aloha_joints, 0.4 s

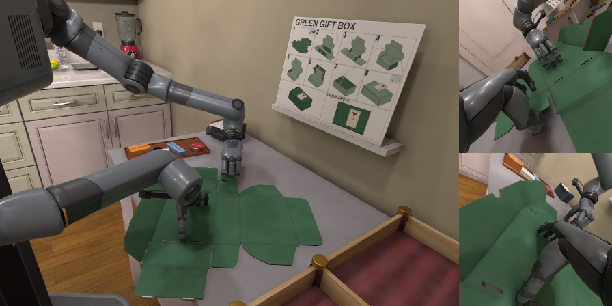R joints 25 26 -52 92 58 -54 -40, 472 19 9, 3 2 -100, 9 100 2, 96, tips 17 -27 115, 31 119 115, 6 120 117, -19 120 113. L joints 36 32 -27 50 100 -77 -96, 576 211 24, 1 -29 -96, -2 96 -29, 28, tips 17 -15 108, 27 -77 109, 6 -44 75, -13 -40 67. Torso joints 760. Base. Camera 559 -602 529, 2 89 -45, 100 0 4
[0.627, 0.565, -0.465, 0.872, 1.745, -1.342, -1.671, 0.30, 0.017, -0.015, 0.108, 0.027, -0.077, 0.109, 0.006, -0.044, 0.075, -0.013, -0.040, 0.067, 0.434, 0.455, -0.912, 1.610, 1.004, -0.949, -0.690, 1.00, 0.017, -0.027, 0.115, 0.031, 0.119, 0.115, 0.006, 0.120, 0.117, -0.019, 0.120, 0.113, 0.760, 0.000, 0.000, 0.000]

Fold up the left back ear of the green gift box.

[0.708, 0.497, -0.331, 0.615, 1.894, -1.518, -1.844, 0.28, 0.018, -0.017, 0.108, 0.027, -0.077, 0.109, 0.006, -0.044, 0.075, -0.013, -0.040, 0.067, 0.437, 0.445, -0.919, 1.577, 1.015, -0.943, -0.707, 0.99, 0.017, -0.026, 0.115, 0.030, 0.119, 0.116, 0.006, 0.116, 0.119, -0.020, 0.120, 0.113, 0.759, 0.000, 0.000, 0.000]
